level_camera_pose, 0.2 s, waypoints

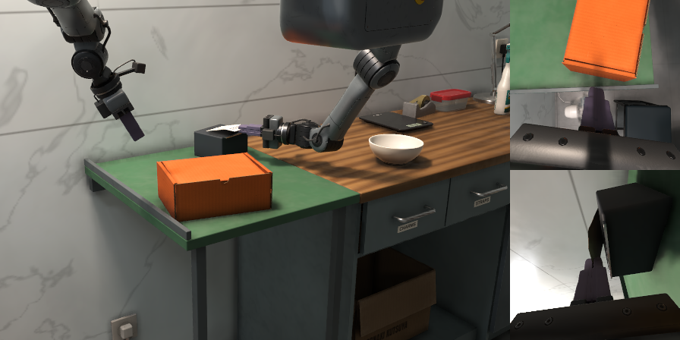R -31 484 1833, -94 0 34, 0 100 0, 0. L -278 383 1392, 40 88 25, 40 7 -92, 0. Base. Camera 587, 0 32 95, 100 -1 0
R492621708406500534500600500000 L431596598540588525540507408000 B500500500

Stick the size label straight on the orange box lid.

R493615707406500534500600500000
